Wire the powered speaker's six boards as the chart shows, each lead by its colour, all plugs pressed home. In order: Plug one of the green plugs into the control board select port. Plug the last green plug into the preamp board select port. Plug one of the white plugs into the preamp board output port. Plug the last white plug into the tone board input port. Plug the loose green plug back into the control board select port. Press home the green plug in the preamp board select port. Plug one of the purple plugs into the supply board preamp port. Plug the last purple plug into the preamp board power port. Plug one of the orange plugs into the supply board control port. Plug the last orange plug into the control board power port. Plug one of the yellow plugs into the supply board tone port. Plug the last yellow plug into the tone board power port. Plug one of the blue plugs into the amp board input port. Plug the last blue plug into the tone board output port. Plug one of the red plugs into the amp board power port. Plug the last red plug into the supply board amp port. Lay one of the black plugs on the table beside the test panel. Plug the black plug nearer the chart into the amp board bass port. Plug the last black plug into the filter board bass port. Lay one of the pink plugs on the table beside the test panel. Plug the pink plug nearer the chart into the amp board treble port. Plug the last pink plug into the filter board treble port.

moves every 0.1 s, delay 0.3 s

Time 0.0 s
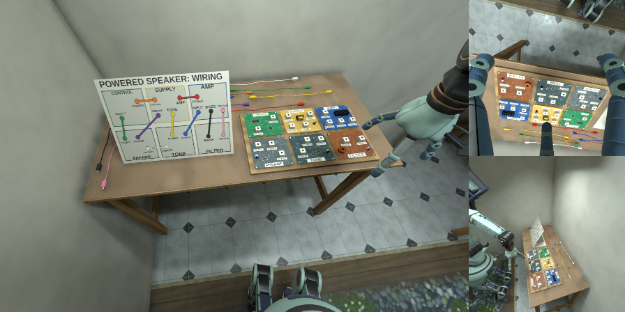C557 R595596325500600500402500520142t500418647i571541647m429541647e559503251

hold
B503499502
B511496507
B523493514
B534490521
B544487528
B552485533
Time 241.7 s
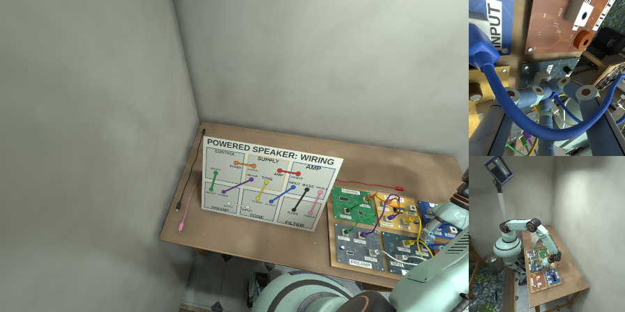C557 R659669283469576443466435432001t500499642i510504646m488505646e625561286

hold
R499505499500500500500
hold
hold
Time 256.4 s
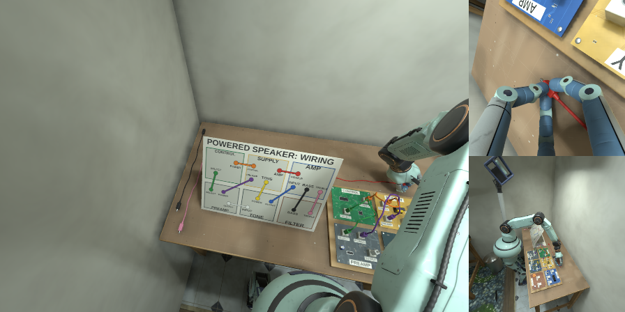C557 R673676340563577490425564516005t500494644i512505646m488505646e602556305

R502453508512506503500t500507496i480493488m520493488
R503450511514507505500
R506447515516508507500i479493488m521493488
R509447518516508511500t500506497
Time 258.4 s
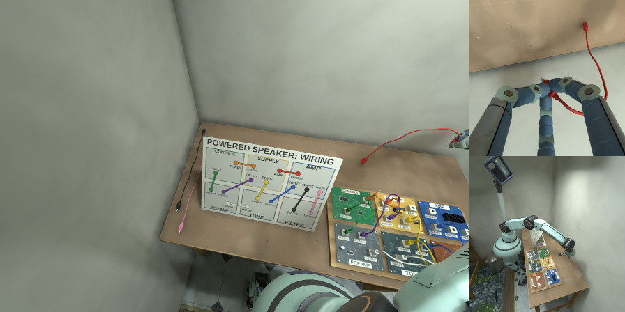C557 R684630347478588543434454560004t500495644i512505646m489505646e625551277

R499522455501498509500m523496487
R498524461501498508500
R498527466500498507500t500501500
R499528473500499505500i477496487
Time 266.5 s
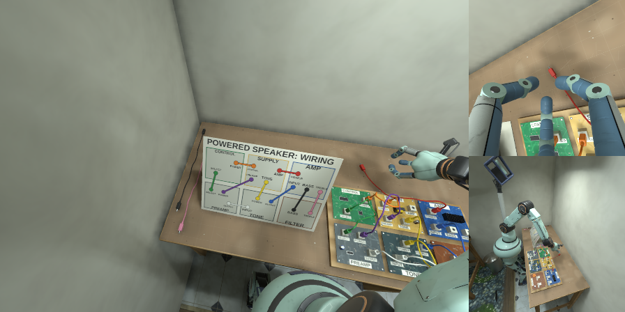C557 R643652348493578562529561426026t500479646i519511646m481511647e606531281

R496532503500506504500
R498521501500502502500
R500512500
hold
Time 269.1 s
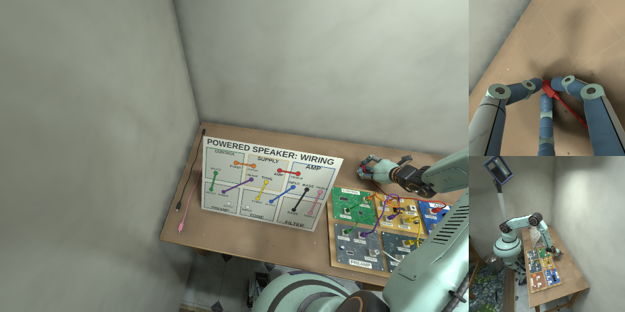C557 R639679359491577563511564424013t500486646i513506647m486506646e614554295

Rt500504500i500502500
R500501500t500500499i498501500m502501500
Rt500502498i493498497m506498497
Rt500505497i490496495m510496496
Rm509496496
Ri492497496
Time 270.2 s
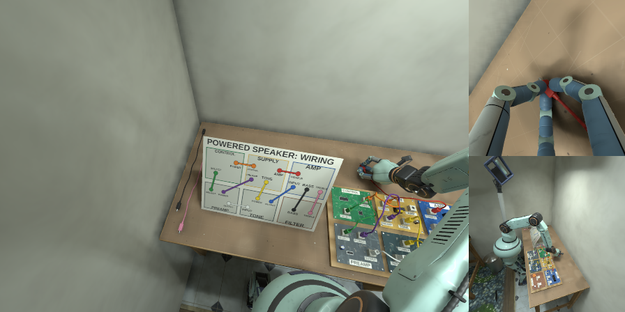C557 R639680359491577563511564424008t500491645i512505646m487505646e614554295

R504475495492499503500t500508496i481492489m519492489
R508466493488498505500t500506496i481492488m520492488
R512459490483497506500
R515454487480497506500i480493488m520493488
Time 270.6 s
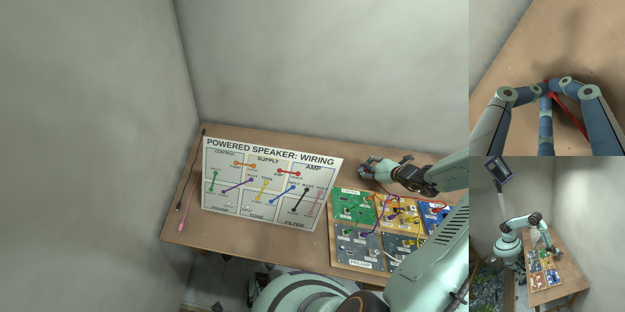C557 R639675358489579560510561422004t500495644i511504646m488505645e612549292

R516451485477498507500
R517449484475498507500t500506497
R517450483474498505500
R516455480473498503500m520494488
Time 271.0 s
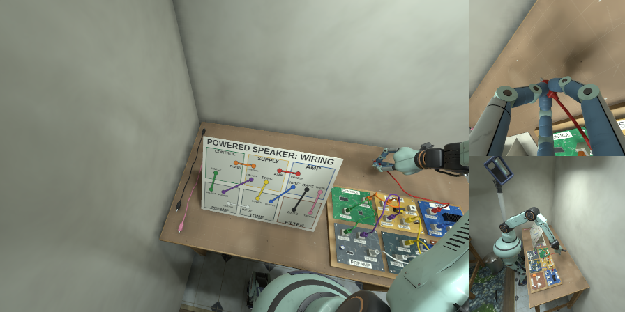C557 R644657353480590539509541409004t500495643i511504646m488504645e608539288

R516461476470498501500i479494488
R517468472467498499500m521494488
R517474469463498497500t500505497
R516479467464498494500
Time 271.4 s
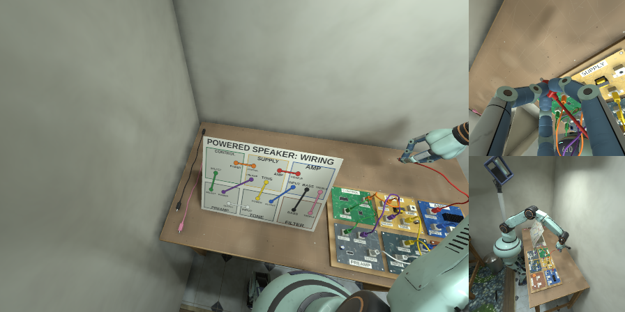C557 R651636344474596502510505401004t500495643i511504646m488505645e609542290

R515483465468498490500m521495488
R514490467475498487500t500505498i479495488
R511504472483497486500i478495487
R508519479491497488500t500504498
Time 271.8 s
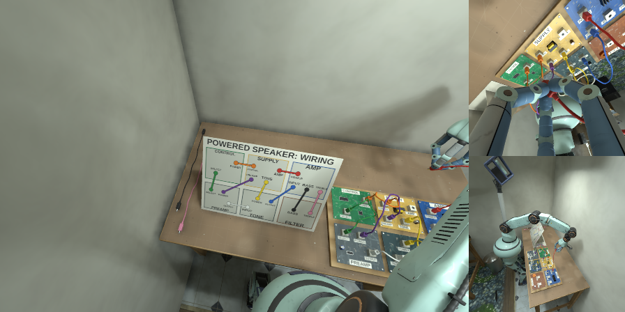C557 R659625328481587454510455411004t500495643i511504646m488505645e611553296

R504533487496498492500
R501543495498498495500i479495488m521495488
R499548499
R498548500m521496488
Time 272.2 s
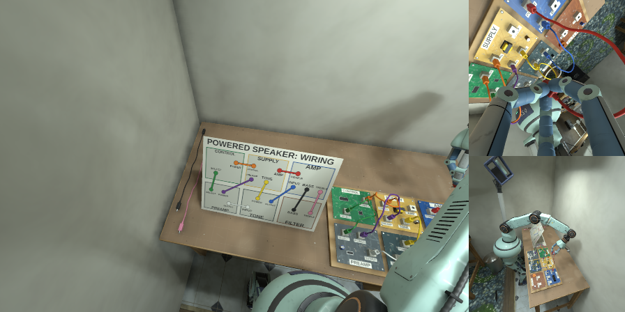C557 R664629317498577436502437423004t500495644i511504646m488505645e609552297

R499545500t500503498i478495487
R500539500
R500532501501500500500t500503499i478496488
R500524501i478496487
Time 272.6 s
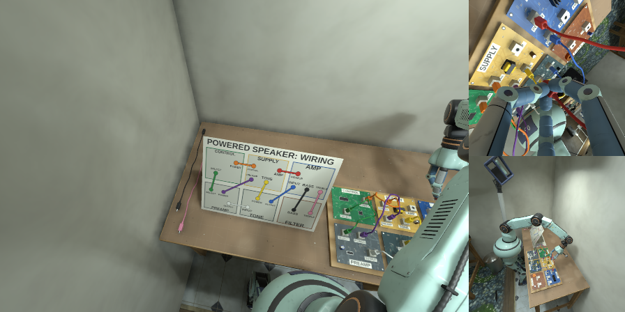C557 R664649316501576435501435424004t500495643i511504646m488505645e611562301

R500516500t500502499m522496488
R500509499
hold
hold
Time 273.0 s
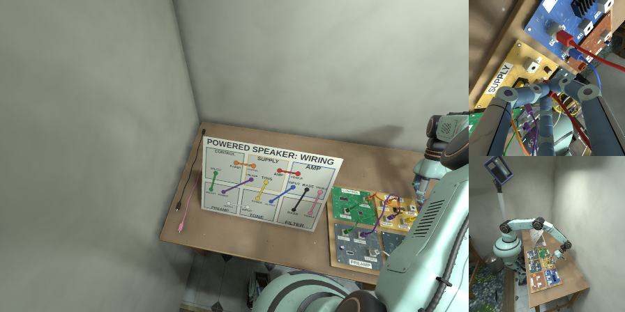C557 R664662316501576435501435424004t500495644i511505646m488505645e613569302

hold
hold
R501502500501500500500t500501500
R502505501m522496487
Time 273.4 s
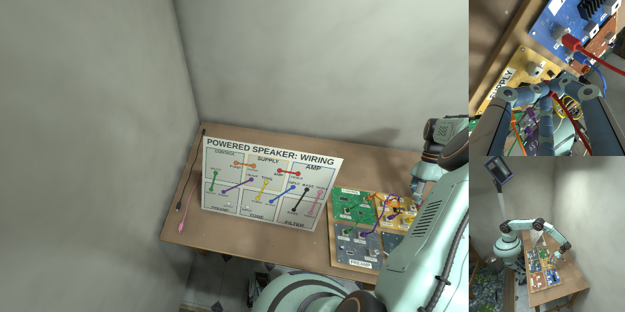C557 R664663316501577436501436423004t500495644i511505646m488505645e613569302

R501506501501500500500i477496487
R500506501
R500505500m523496487
R500505499t500501500
R500504499
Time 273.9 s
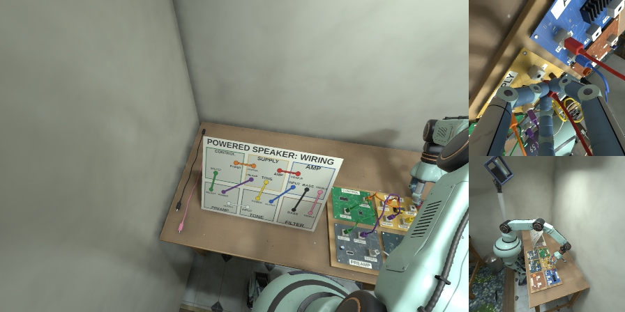C557 R664665316501577437501437423004t500495644i511505646m488505645e613570303

R500504500
Rt500499500m523496487
hold
hold
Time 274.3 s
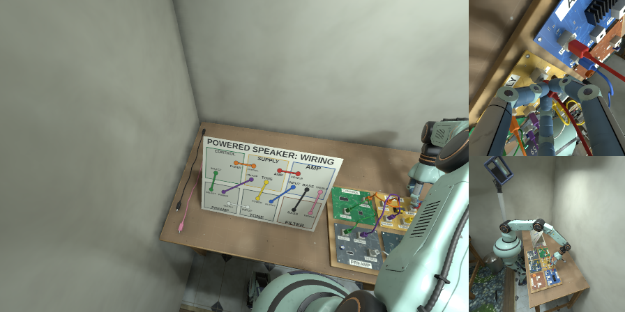C557 R664667316501578437501437422004t500495644i511505646m488505645e614571303

R500502499t500503499i472493482m528493482
R500503499t500507497i468491477m532490477
R500504499t500507496i468490476m532490476
R501506500i469491478m530492479
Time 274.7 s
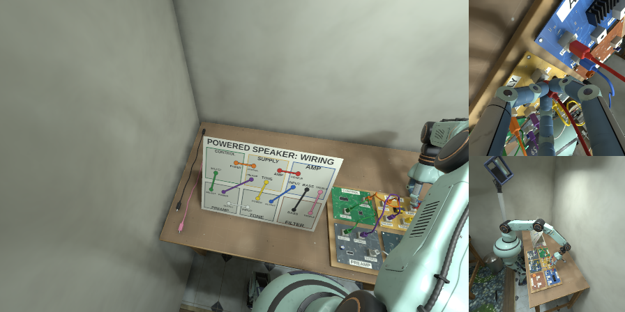C557 R664667316501578437501437422004t500494644i511505646m488505645e614571303

R501507500t500505497i469492478
R500508499
R500508499t500504498
R500507500
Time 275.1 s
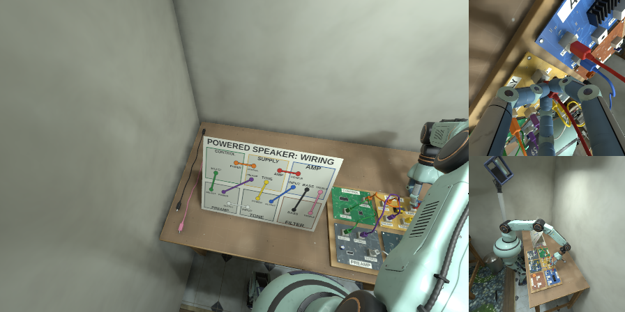C557 R664668317501577437501437423003t500496643i511505645m489506645e614573303

hold
Rt500503499m531491479
hold
Rt500502499
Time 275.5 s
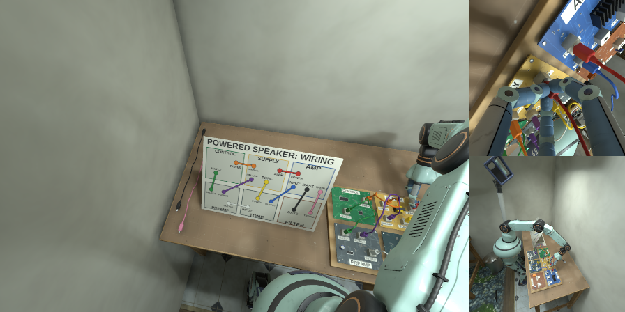C557 R664669317501577437501437423003t500497643i511506645m488506645e614574303

Ri477490485m523490485
R500503499t500501500i491498496m509497496
R501501499t500499500i501501500m499500500
R501500500t500497500i502502500m498502500
R500498502t500495500i504502500m497503500
R500492506t500486502i507505500m493505500
R500485510t500487503i507505501m492505501
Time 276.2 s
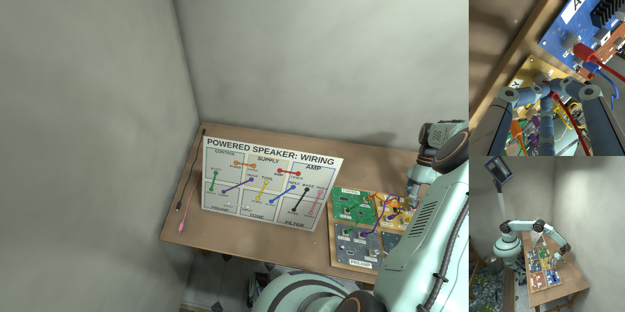C557 R664669316501577437501437423006t500496643i512506646m487507646e614573303

R500476514501500500500t500490502i503502501m496502501
R500468518502500500500m501500501
R499459518504500500500t500498500
R499451516506500501500t500498501m502499500
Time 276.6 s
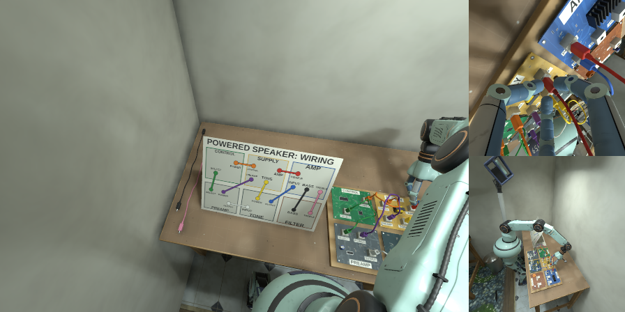C557 R664664320501578437501437422026t500482646i519511646m480512646e612571304

R497447512508498502500
R495445509510496503500
R488447505512490506500
R481451501513484509500
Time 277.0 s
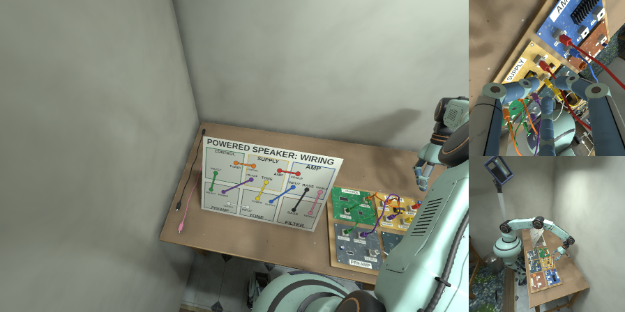C557 R664645327501582443502443418026t500479646i519510647m482511647e609559301

R474456498514477511500
R470461495514472512500
R466464494514468512500
R463466494513465511500
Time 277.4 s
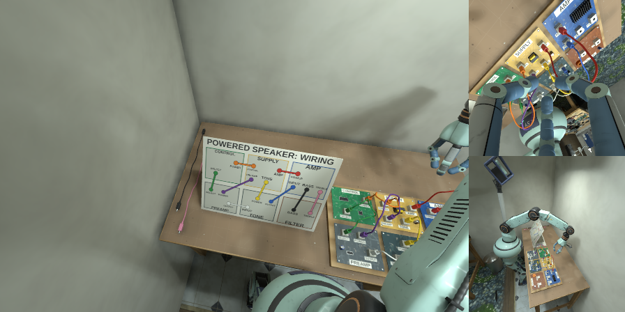C557 R657623330501592460523461411027t500478647i518510647m482511647e600535291

R461470495511464509500
R459476496510463508500
R457487496508462507500
R454496495506461505500
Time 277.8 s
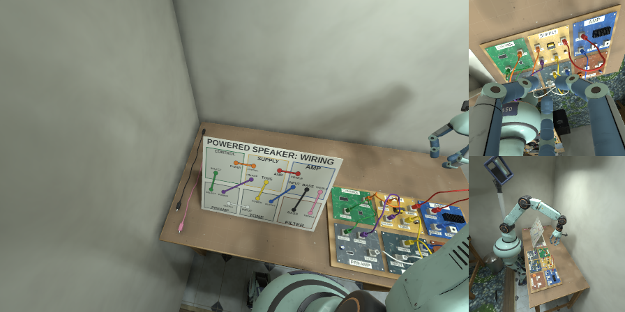C557 R642608328501598480569485430027t500478647i518510647m482511647e585516277

R451503494505461504500
R450506494504462504500
R450509495504462503500
R449510495505461502500
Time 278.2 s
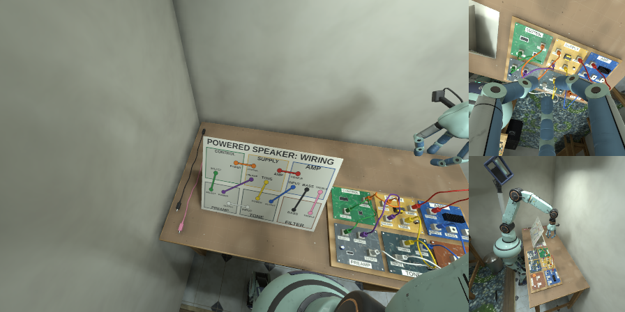C557 R622603326501600492598497479027t500478647i518510647m482511647e572506265

R449509494505461502500
R450508493505461501500
R449507493504461500500
R448507495504461499500
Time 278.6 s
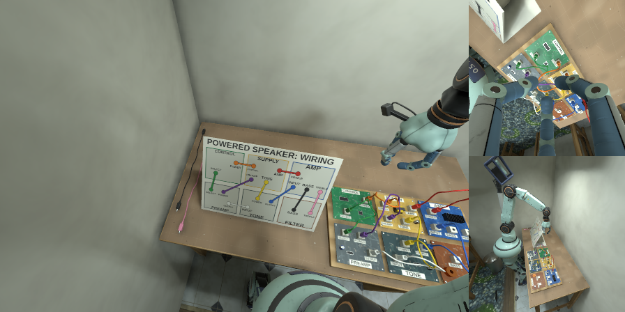C557 R600607324501600500593499538027t500478647i518510647m482511647e562502256

R448508495504461499500
R448509494504461498500
R449508494503462498500
R448508494502461497500
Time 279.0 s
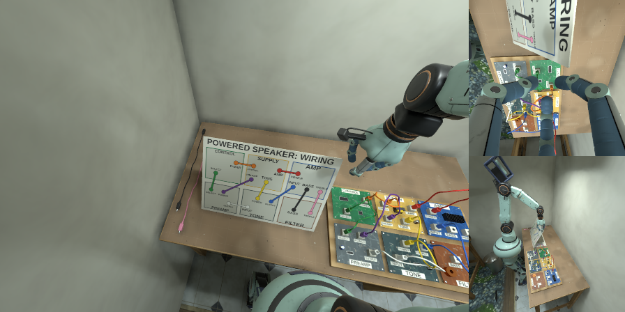C557 R577611321501600507555494583027t500478647i518510647m482511647e556500247

R449509495500461497500
R448509496498461498500
R450509496496462498500
R452508496495463498500
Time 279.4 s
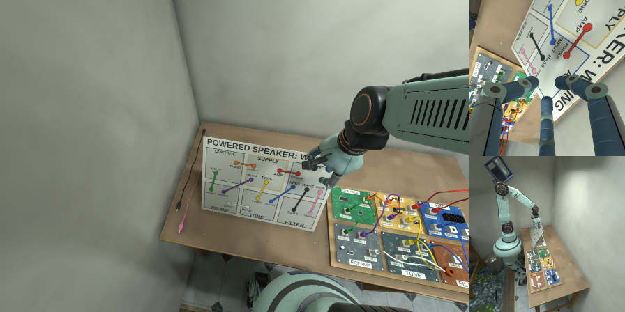C557 R554614318501599511499489599027t500478647i518510647m482511647e554499243

R457507497494467499500
R464506498494473500500
R474505499496481501500
R484503499497488501500
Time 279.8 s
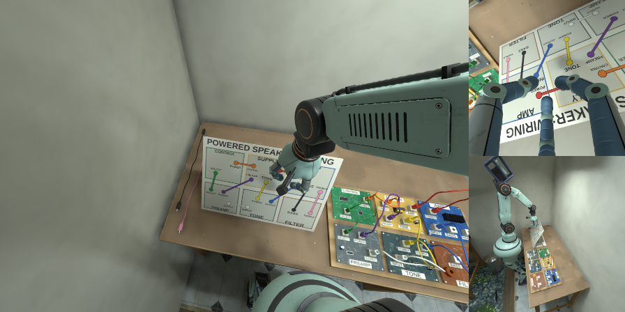C557 R533618316501600506445496583027t500478647i518510647m482511647e552500250

R492501500499494501500
hold
R500501500500500500500
hold
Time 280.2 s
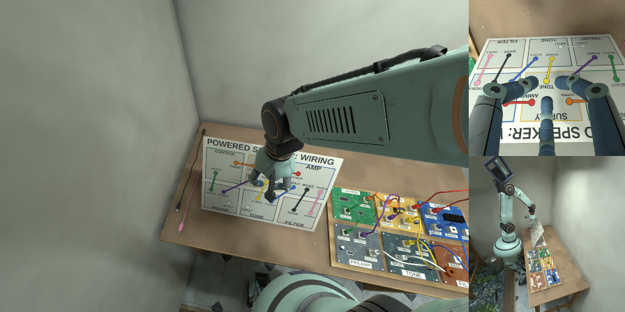C557 R523620315500600500425500567027t500478647i518510647m482511647e549501254

hold
hold
B500497500
B500490500
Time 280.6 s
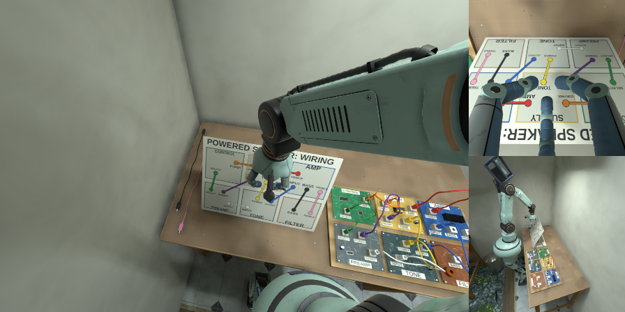C557 R523620315500600500425500566027t500478647i518510647m482511647e549501254

B500482500
B500476500
B500471500
B501468500
B501467500
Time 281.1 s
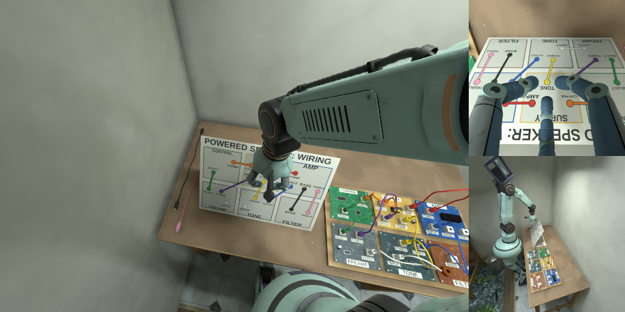C557 R523620315500600500425500566027t500478647i518510647m482511647e551501254

B500468500
B500471500
B500475501
B500481501
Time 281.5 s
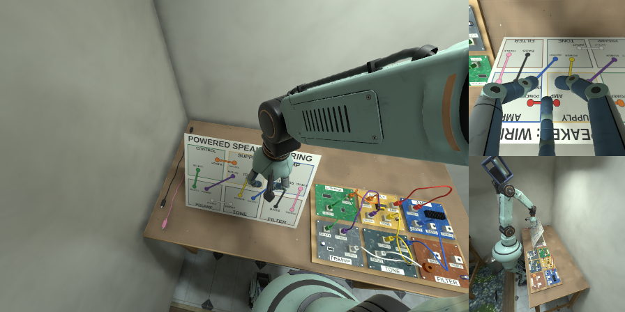C557 R523620315500600500425500566027t500478647i518510647m482511647e551501254

B500488500
B500495500
hold
hold
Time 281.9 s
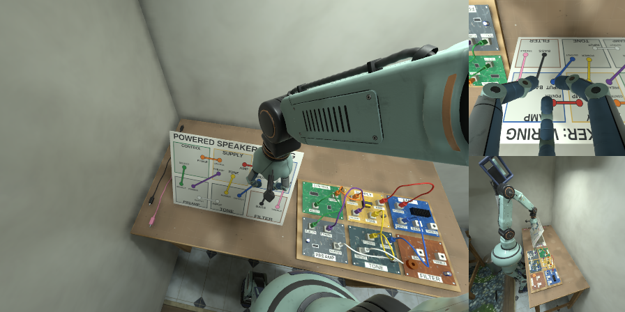C557 R522620315500600500425500566027t500478647i518510647m482511647e549501255

hold
hold
R496502500498496500500
R489504500496492500500
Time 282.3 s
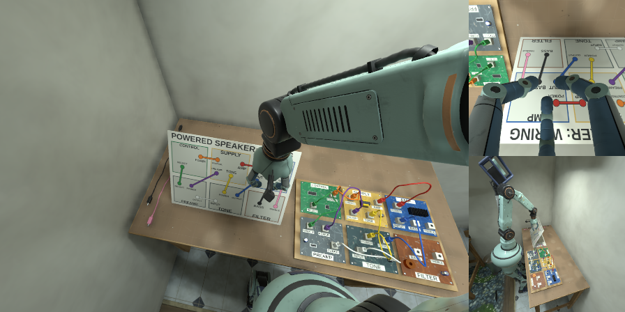C557 R523620315500600500425500566027t500478647i518510647m482511647e549501254

R480508501494485500500
R471511500493478500500
R461513499493471502500
R453514498494466503500
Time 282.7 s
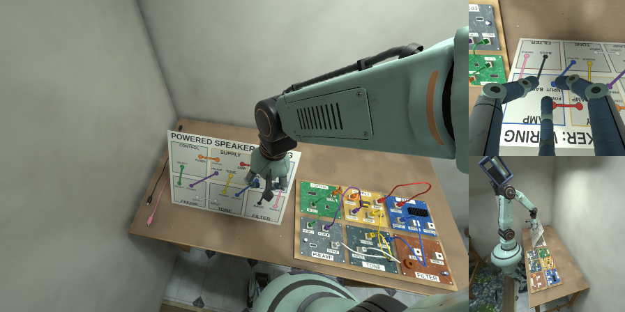C557 R519621315501600496420503559027t500478647i518510647m482511647e546502259

R448513498498464504500
R445511497502463505500
R443508496506462505500
R442506496508462505500
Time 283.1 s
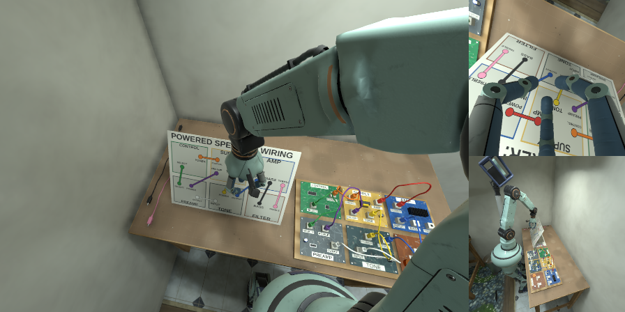C557 R501627314503599487402505517027t500478647i518510647m482511647e535508269

R442505496509463504500
R441504496510463503500
R441504496510463501500
R441505497511463500500
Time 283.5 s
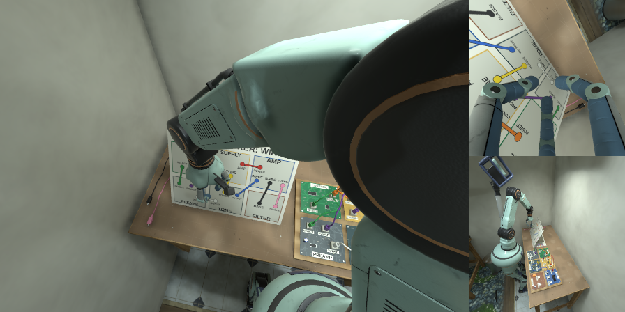C557 R476631313502600497408500461027t500478647i518510647m482511647e523512271

R443510498513465498500
R445517498514467497500
R452526498516470496500
R458534498519472496500
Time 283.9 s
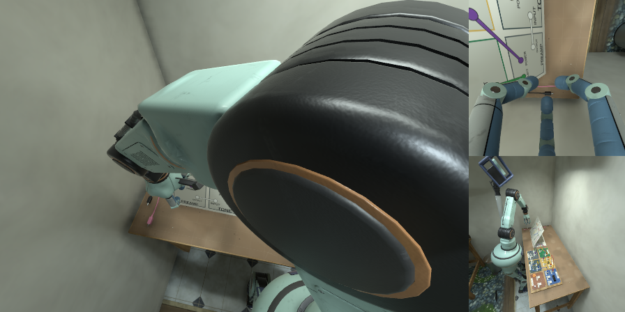C557 R451633312499599513443510418027t500478647i518510647m482511647e508518269

R463539497520476495500
R467541497520480495500
R472542499518484495500
R478541502515487496500
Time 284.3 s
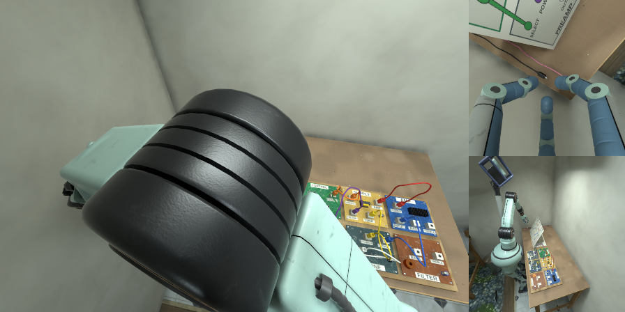C557 R431645312497593536485535408027t500478647i518510647m482511647e491530266

R486535505510492498500
R493528507506496500500
R497519506
R499513504
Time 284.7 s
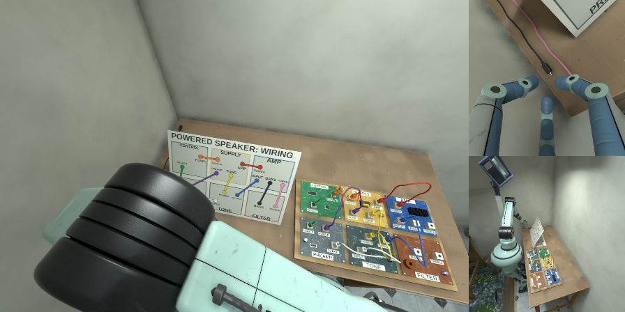C557 R420663312494583556508556418027t500478647i518510647m482511647e477546264

R500506502500500500500
hold
hold
R499507514
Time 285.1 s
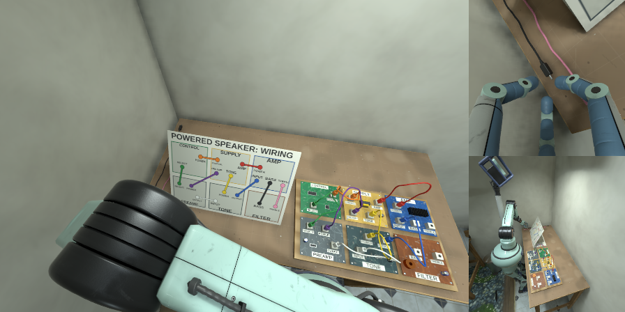C557 R418671314493581558510559420027t500478647i518510647m482511647e475551265

R499514525
R499517523500501500500
R499514513
R500511505
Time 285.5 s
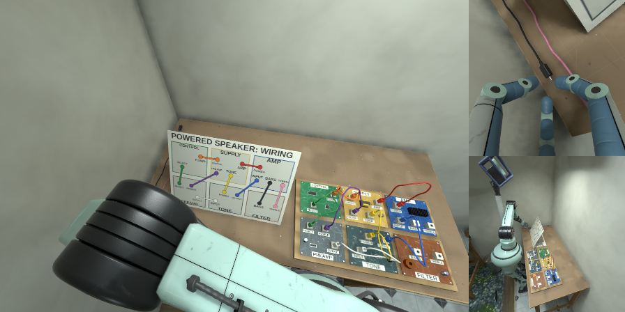C557 R418673319493581558510559420027t500478647i518510647m482511647e474555269

R500508502
R500505501
R500502500i500501500
hold
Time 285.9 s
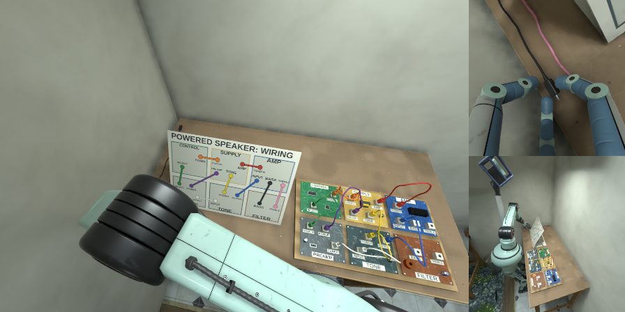C557 R418679324493581558509559420027t500478647i518510647m482511647e473560271

Rm499502501
Rt500506500i496500501m503499501
R500502500i496499501
Rt500506499i496499500m504499500
Rt500506500i495499500m505499500
R500502501t500505500i495499500m505499500
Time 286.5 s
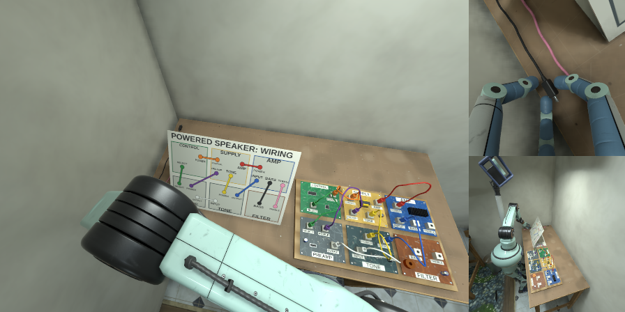C557 R418679323493581558509559420021t500481647i517508646m483509646e473560271

Rt500505500i500501500m500501500
Rt500501499i498501499m502501499
Rt500504498i494498497m506498497
Rt500505497i491497496m508497496
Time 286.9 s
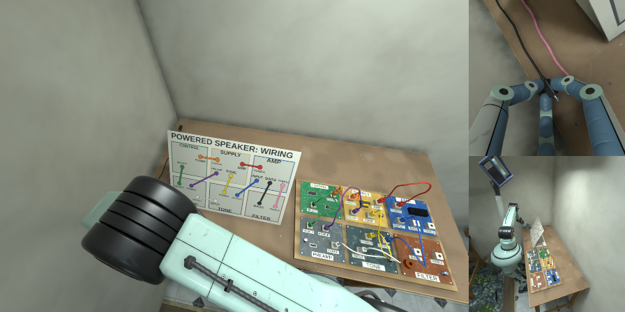C557 R418679323493581558509559420012t500488647i513506647m487506647e473560271

hold
Rt500505497i491497496m509497496
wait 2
R500501501
hold
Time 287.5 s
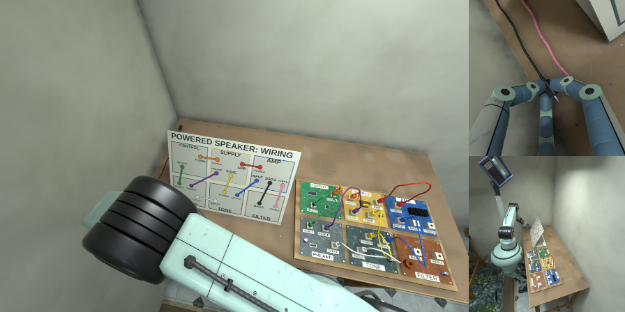C557 R418680324493581558509559420009t500490645i513506646m488506646e473560271

R500501500
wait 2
R500499500t500508497i486495493m513495494
R500495501t500511495i482492490m517493491
R502488502499499501500t500511494i481492489m517493490
R505481503497499501500t500507496i481492489m518494490
R508473505495499502500t500505497
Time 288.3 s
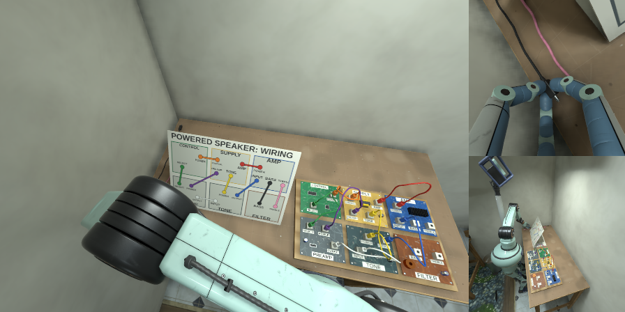C557 R418679324493581558509559420006t500493644i512505646m488505645e473560271

R509466506493498503500t500504498i480493488
R510459509492499504500m519494489
R512452514491501504500
R512450520492504505500m519495489
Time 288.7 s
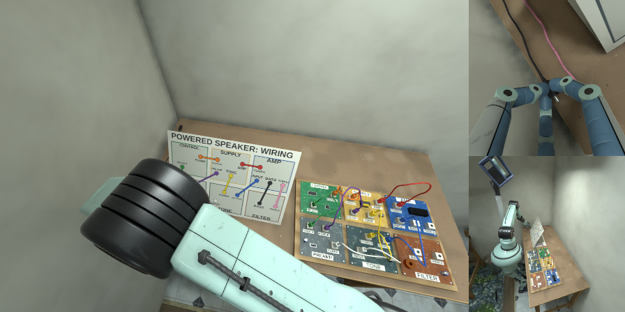C557 R420668325489584553510554416004t500495643i512505646m488505645e480548273

R511448525493507506500
R511448529495511506500t500503498i479494488
R511450530497514506500m520495489
R509451533499516506500m520496489
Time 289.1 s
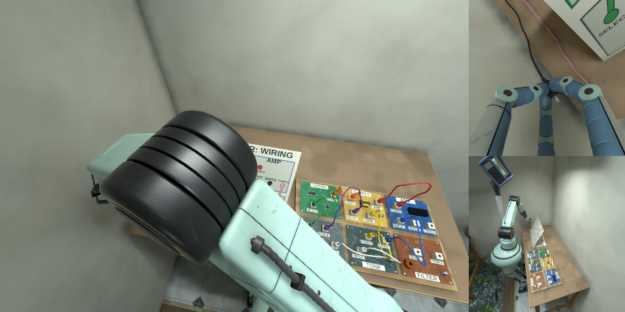C557 R425646333484589543501544410004t500495643i512505646m489505645e493533276

R508452535500518506500t500503499i479495488
R508453536501519506500
R509454537501519507500t500502499
R514460537500519508500m520496489
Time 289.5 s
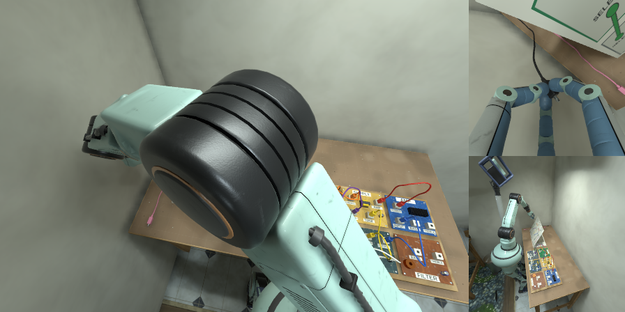C557 R430624348486588545475540412004t500495643i512505646m489505645e502527277

R521468537499519509500t500502499
R528477536497519511500m520497489
R534485536495519512500t500501500
R542493538492520513500i479496488
